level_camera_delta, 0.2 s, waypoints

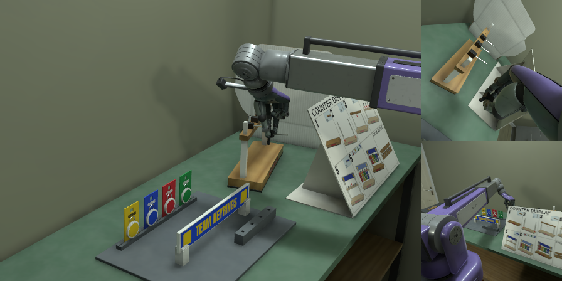R 163 498 1358, 15 98 -9, 47 1 88, 10, tips 16 35 122, 24 61 123, 6 59 123, -8 28 65, -17 31 56. Base. Camera 697, 1 36 93, 100 -2 0

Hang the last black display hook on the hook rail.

R502475552501494501490t500509497i499496499m500494498r500500498l500500501 B500500500
